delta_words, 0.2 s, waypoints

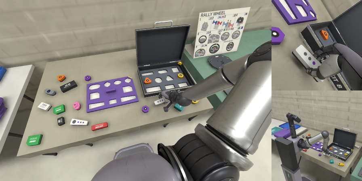R 174 604 312, -1 100 0, -39 0 92, 27, tips 12 20 104, 20 58 105, 5 59 105, -8 35 48. Base. Head -14 57. Camera 664, 0 84 54, 100 0 0

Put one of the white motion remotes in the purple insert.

R left 20 up 40 away 3 ccw 16 close 15t502517495i499491498m500492497r500500500 B500500500
